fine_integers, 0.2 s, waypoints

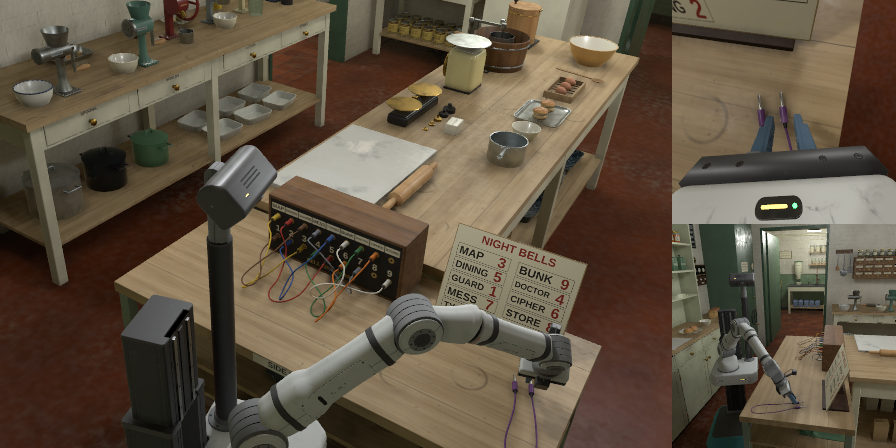R 636 433 61, -1 50 -86, 100 1 -1, 27. Base. Camera 412 -926 1297, -19 82 -54, 96 26 6
63600,43253,6148,-19152,-19252,-5107,2716,0,0,0

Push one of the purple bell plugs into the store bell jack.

63572,43357,5725,-19131,-19382,-4945,2716,-2,1,6
